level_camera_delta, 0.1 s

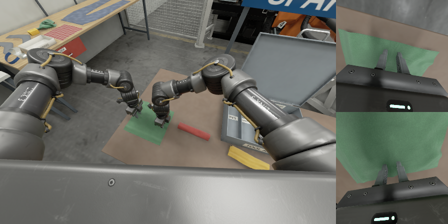R -32 661 321, -1 100 1, 40 0 92, 26. L -201 661 394, 0 100 0, 40 0 92, 25. Base. Head 2 58. Camera 1494, 0 85 53, 100 0 0

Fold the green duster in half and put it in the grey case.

R500503500500500500499 L500504500500500499499 B500500500 E501500
